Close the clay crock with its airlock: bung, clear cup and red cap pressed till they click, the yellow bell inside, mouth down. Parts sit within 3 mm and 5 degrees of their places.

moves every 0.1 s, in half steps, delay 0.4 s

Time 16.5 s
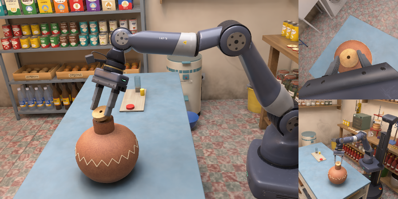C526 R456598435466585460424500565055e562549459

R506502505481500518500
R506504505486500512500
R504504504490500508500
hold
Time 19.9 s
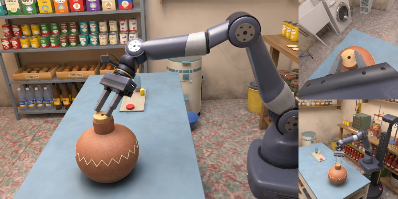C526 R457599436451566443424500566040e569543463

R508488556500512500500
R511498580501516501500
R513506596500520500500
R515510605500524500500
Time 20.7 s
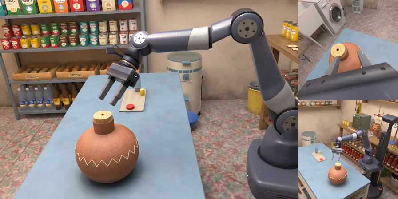C526 R459596453445567450433501575056e574541467

R515518605500528500500
R515518608500528500500
R514518610501528501500
R514520607501528501500
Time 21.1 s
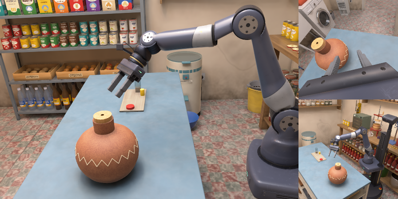C526 R462600478436567462449500586056e578540473

R514520607500526500500
R514518607500526500500
R515518608501528501500
R515516608501528501500
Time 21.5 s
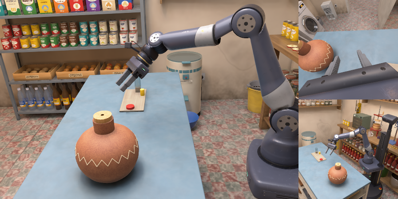C526 R465604501429567476469500595056e580540478

R514518607500526500500
R515518605500524500500
R515518608501524501500
R515518608501524501500
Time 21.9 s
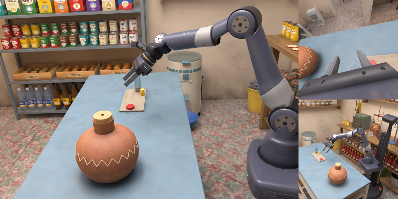C526 R468608522426567489486500599056e579542485

R515520608501524501500
R517520607501524501500
R515520605500522503500
R514518604501520501500
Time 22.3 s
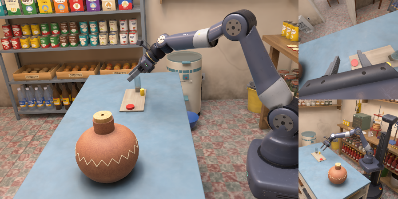C526 R471613549425566505507500600056e577547494

R515520603500518500500
R513518587500516500500
R510516569501512501500
R508508548501508501500
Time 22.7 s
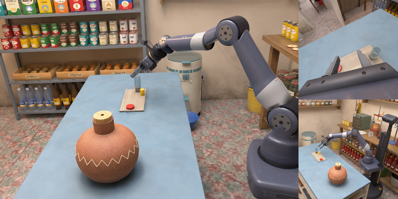C526 R474618573427565518524500597056e574554504

R506504529501506501500
hold
hold
R501498499
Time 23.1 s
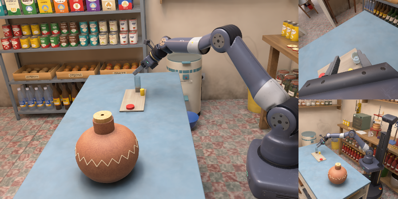C526 R477622591429566526535500594056e572563514

hold
hold
hold
hold
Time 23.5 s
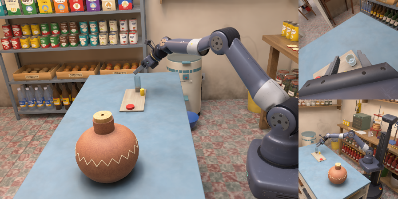C526 R477623597430565529538500593056e571565515

R500496497
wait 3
R500508500
R497518500
R493532502
R493542502
R496544502
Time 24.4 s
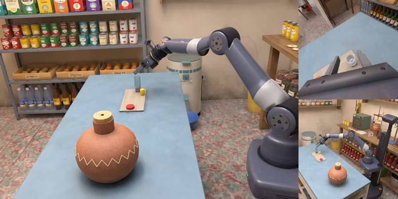C526 R477623596430565529538500593056e571565515

R500534500
R501524499
R501516499
R501508499
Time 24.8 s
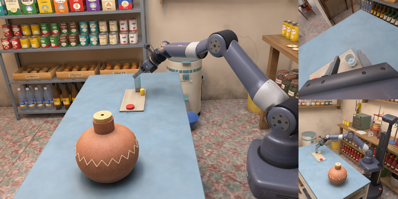C526 R476630597430565529538500593056e569569517

hold
hold
R503498500500500500466
hold
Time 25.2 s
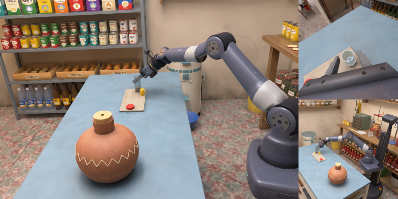C526 R475636597430565529538500593056e568571518

hold
hold
hold
hold
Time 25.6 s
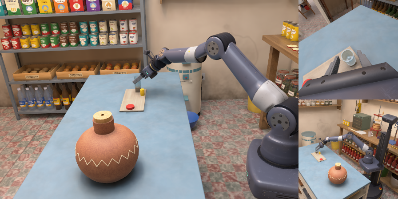C526 R475637597430565529538500593055e568571518

hold
hold
R501486499
R501474499
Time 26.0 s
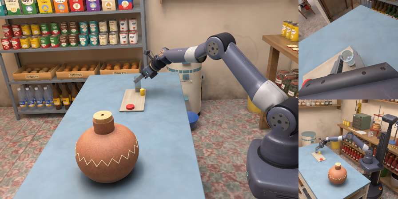C526 R476637597430565529538500593033e568571518

R500458497
R501446493
R502442477500496500500
R501446455500494500500
R501448428500492500500
R500448405500488500500
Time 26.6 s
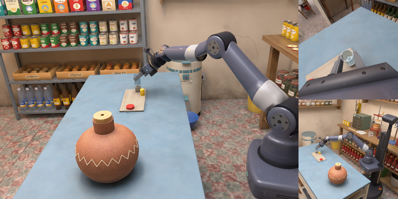C526 R475632597430565529538500593033e569569517

R499452397500486500500
R499460394499486499500
R500464392499484499500
R500464390500482500500
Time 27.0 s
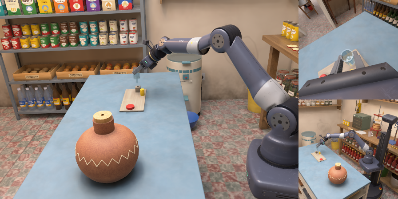C526 R475622590429565527535500594033e572561511

R499466391500482500500
R497466390499482499500
R499466391499482499500
R499464391500482500500
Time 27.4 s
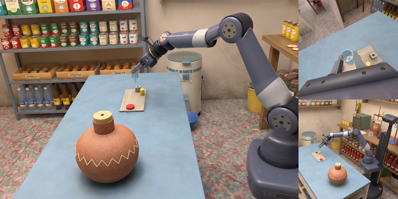C526 R475611565426565518524500597033e577548498

R499464391499480501500
R499466391499478501500
R500466390500478500500
R500464390499480499500
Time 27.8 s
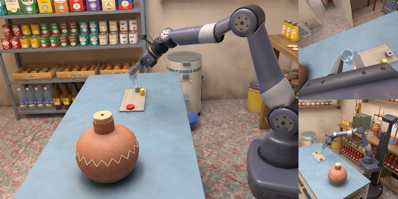C526 R474605544425565510513500599033e583541486

R499464391499478499500
R499466391500476500500
R500468392500478500500
R500468392499478501500
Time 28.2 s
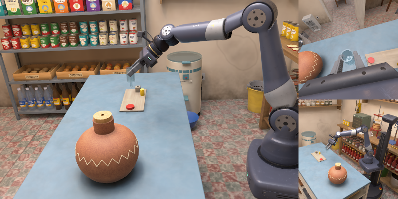C526 R473597519424565498497500600033e589536476

R500468390499476501500
R499472388500476500500
R500474387499476499500
R500478392499476499500
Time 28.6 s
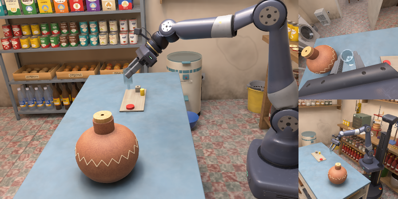C526 R473589492426566485479500598033e594533469

R501484406499480501500
R500490422499484501500
R500496446500488500500
R500498467500492500500
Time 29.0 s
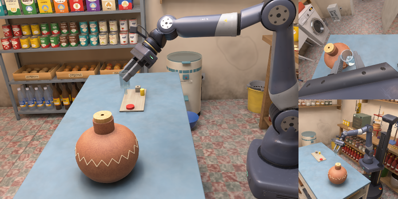C526 R472583467430566472462500593033e596533465

R501498487
hold
hold
hold
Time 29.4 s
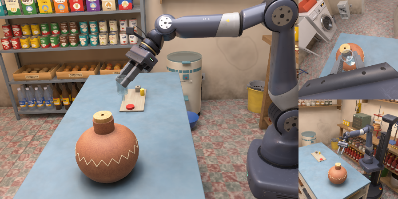C526 R472580450434566463451500587033e595533462

hold
R503500503
R502500504
hold
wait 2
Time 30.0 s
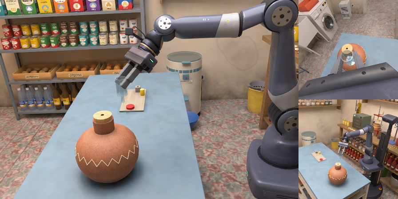C526 R472580448435565462450500586033e595533462

R489498488
R473498476
R457500464
R448500456
R453502460499500501500
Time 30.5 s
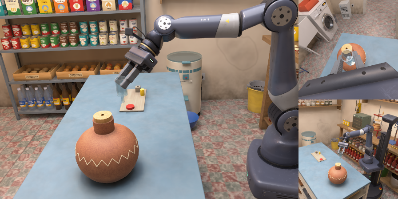C526 R472580448434565462450500587033e595533462

R463504469
R476504481
R487506491
R494506497
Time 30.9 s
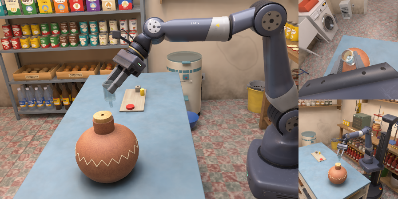C526 R462581440435566462450500586033e586535460

R500506500
R503506503
R503506503
R501506501
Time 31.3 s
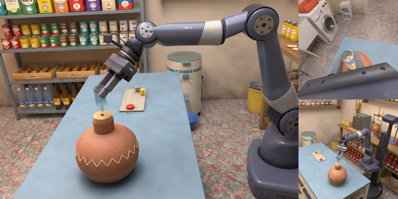C526 R456583436434565462450500586033e580538459

R503506500
R503508500
R501508501
hold
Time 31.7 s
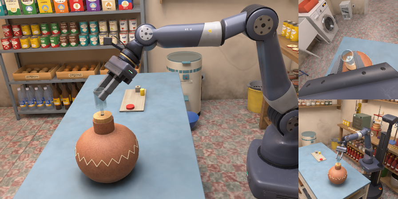C526 R456584436434565462450500586033e580538459

hold
hold
hold
R503506500
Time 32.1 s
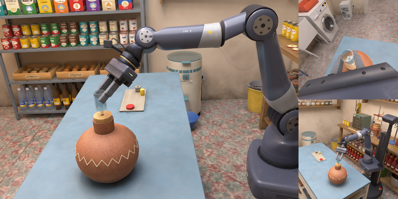C526 R456586436434565462450500586033e580538459

R503514500
R501516501
R503516503
R503516503
R501516501
R501516501
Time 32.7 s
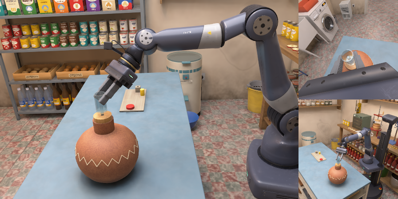C526 R456588436434565462450500587033e580538459

R503520500
R501526501
R501530501
hold
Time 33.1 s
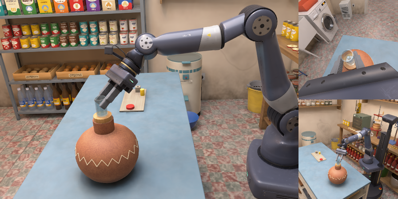C526 R456591436434565462450500586033e579538459

R501528501
R501522501
R501514501
hold
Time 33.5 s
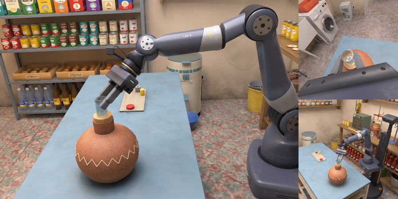C526 R456591436433563461450500586033e579538459

hold
R501508501501500496509
R501504501
R501500501501500499509
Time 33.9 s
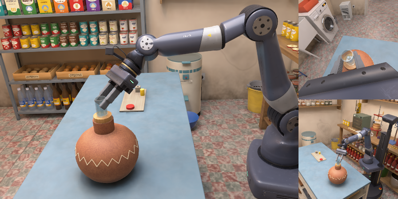C526 R456591436433564461450500586033e579538459

R503496503
R503492503
R501488501
R501486501
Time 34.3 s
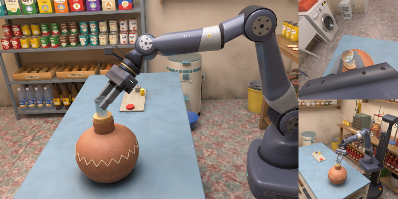C526 R456592436434565462450500586034e579538459

R501486501
hold
R504492501
hold
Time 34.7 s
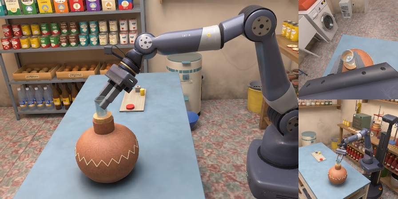C526 R456591436435566462450500586034e579538459

hold
R503486503500500500510
R503474503
R504464504
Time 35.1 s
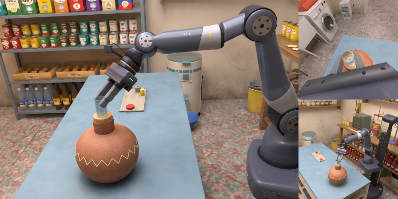C526 R456590436435565462450500586034e579538459

R505462507500500500497
R507474520500502500500
R509490538500506500500
R512506562500510500500
R515518579500514500500
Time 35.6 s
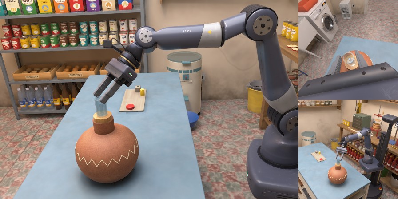C526 R456585436435565462450500586044e580538459

R519528593500518500500
R519534601500518500500
R519538604500518500500
R519540604500520500500
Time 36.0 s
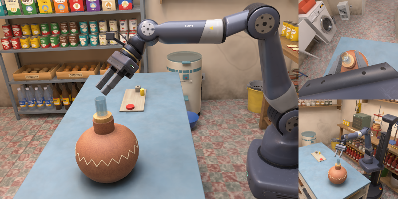C526 R458582444433565465453500589041e582537461

R521540602501520499500
R521540602501520499500
R519540601501520499500
R519542601501520499500
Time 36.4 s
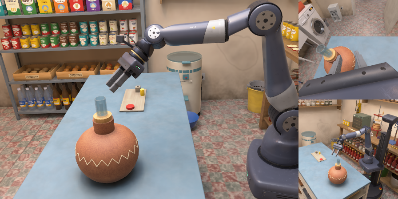C526 R462590465429565474465500594041e586536465

R519542604500520500500
R519542604500520500500
R519540604501520499500
R519540601500520497500
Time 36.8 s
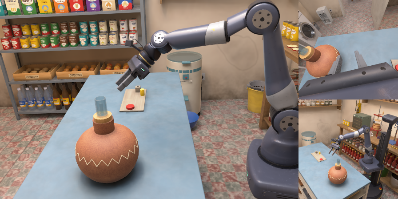C526 R465598485427566483478500598041e587536470

R519540601501518499500
R520540600501518499500
R521540602500518500500
R521540602500518500500
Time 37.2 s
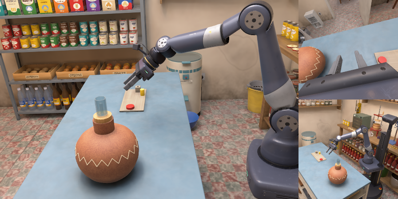C526 R470608510425566496495500600041e584538476

R521540602500518500500
R519538601501518499500
R521538602501518499500
R521536602500518500500
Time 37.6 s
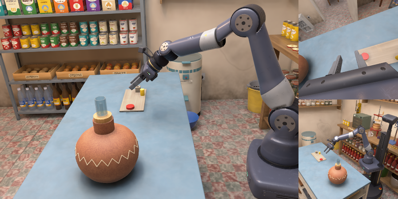C526 R474616530426567505507500600041e581541485

R519534601500516500500
R519534598500514500500
R517528586500514500500
R516520571503512500500
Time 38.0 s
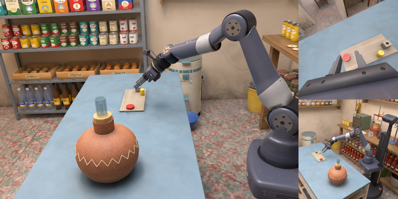C526 R478625553428568514520500598041e577547496

R511512550503508500500
R507508528500504500500
R503502511
hold
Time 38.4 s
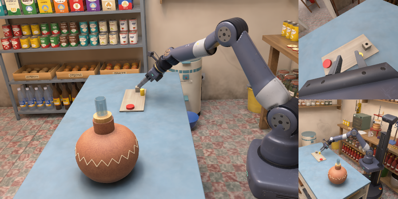C526 R482633574430568522531501595041e574556506

hold
hold
hold
hold
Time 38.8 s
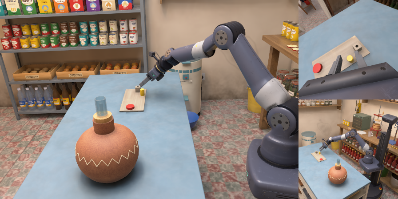C526 R484636584431568526535500594041e574559510

R501498496
hold
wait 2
R497504500
R493514502
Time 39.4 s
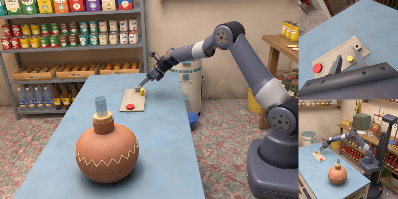C526 R484636584431568526536500593041e574559510

R493522502
R494526500
R497524500
R500518500
R503508500
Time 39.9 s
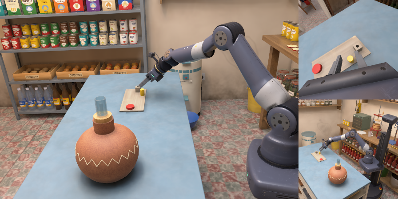C526 R483638584431568526535500593041e573560511

hold
hold
R501498499500500500469
hold
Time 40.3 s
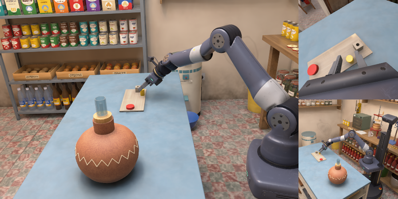C526 R482643584431568526535500594041e571562512

hold
hold
hold
hold
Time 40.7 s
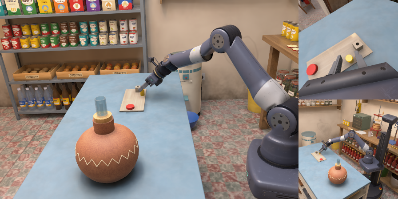C526 R482644584431568526536500593036e571563512

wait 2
R501490499
R501478496
R499460483500498500500
R498448466500496500500
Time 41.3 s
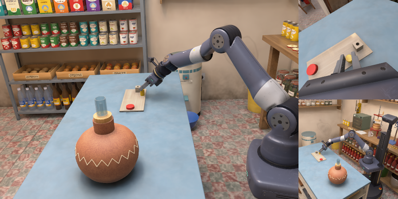C526 R482644584431568526535500593022e571563512

R497440443500492500500
R493438424500490500500
R490440413500488500500
R490446410500486500500
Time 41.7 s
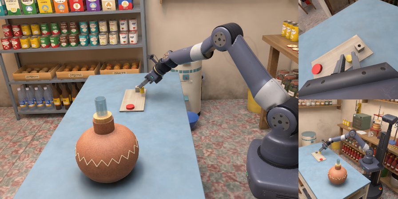C526 R481638582431568525535500594022e572560511

R491448406500484500500
R492450404500484500500
R491450406500484500500
R491452406500484500500
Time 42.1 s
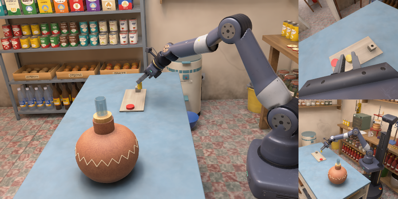C526 R480625565429568520527500596022e576551501

R490452404499482499500
R490450404499482499500
R491452406499482501500
R492452404499482501500
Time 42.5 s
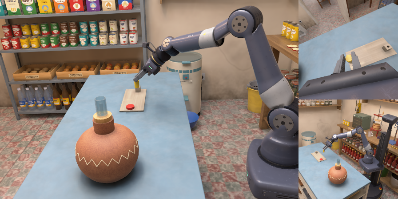C526 R477614544428568512516499599022e581543489

R491450403500480500500
R491452406500480500500
R491450406499480499500
R491450406499480499500
